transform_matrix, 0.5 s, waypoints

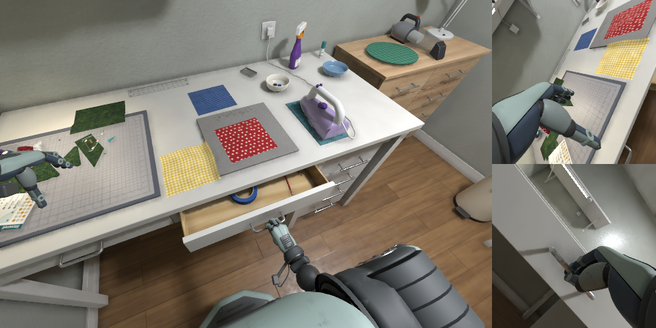R 347 -205 29, 74 5 -67, 66 7 74, 0, tips 13 37 103, 18 45 106, 2 42 103, -10 44 102. L 506 268 363, -1 -1 -100, -94 35 1, 81, tips 13 10 103, 18 -89 104, 3 -89 105, -11 -90 102. Base. Head -22 52. Camera 127 -29 742, 57 -23 -79, -37 -93 0
right matrix: -0.089 0.664 0.742 0.347 0.996 0.075 0.053 -0.205 -0.020 0.744 -0.668 0.029; gripper: 0.000; thumb: 0.013 0.037 0.103; index: 0.018 0.045 0.106; middle: 0.002 0.042 0.103; ring: -0.010 0.044 0.102
left matrix: -0.346 -0.938 -0.009 0.506 -0.938 0.346 -0.006 0.268 0.008 0.007 -1.000 0.363; gripper: 0.081; thumb: 0.013 0.010 0.103; index: 0.018 -0.089 0.104; middle: 0.003 -0.089 0.105; ring: -0.011 -0.090 0.102
base: 0.000 0.000 0.000
head: -0.382 0.907

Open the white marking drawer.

right matrix: -0.091 0.661 0.745 0.243 0.996 0.075 0.055 -0.202 -0.019 0.747 -0.665 0.033; thumb: 0.018 0.067 0.083; index: 0.016 0.022 0.094; middle: 0.004 0.036 0.100; ring: -0.010 0.039 0.100
left matrix: -0.346 -0.938 -0.008 0.505 -0.938 0.346 -0.006 0.268 0.009 0.005 -1.000 0.364
